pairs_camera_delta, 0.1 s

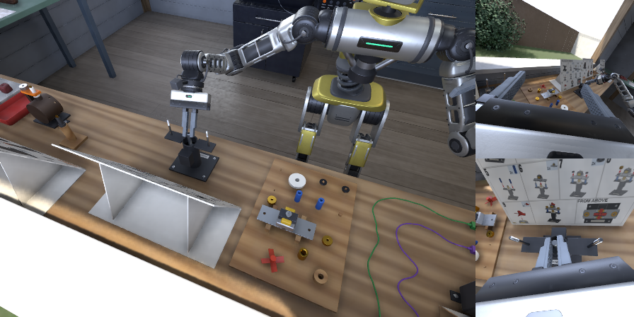R -149 -77 797, -10 98 15, -99 -11 9, 11. L 499 -98 538, -91 36 -20, -41 -76 50, 110. Base. Camera 716, 0 -64 -77

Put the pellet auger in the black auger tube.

R: position x=+0 y=+4 z=+5 grip=-11 | L: position x=+0 y=+0 z=+0 | base forward=+0 left=+0 turn_left=+0.0
